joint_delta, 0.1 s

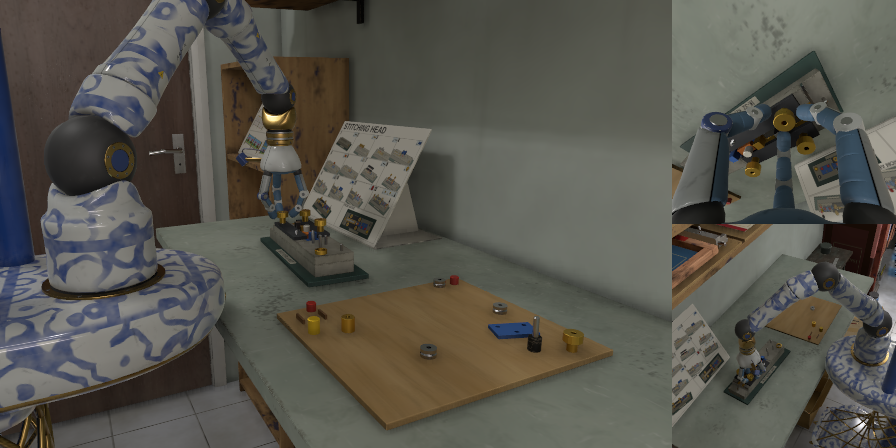R joints -38 38 4 90 -3 52 21, 448 337 90, 0 1 -100, 93 38 0, 34, tips 0 -25 146, 22 13 146, -21 12 146. Torso joints 587. Base. Camera 39 -784 351, 42 87 -24, 90 -44 -1

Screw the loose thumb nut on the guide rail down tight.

R547505567497449506262500t500500500i500500500m500500500
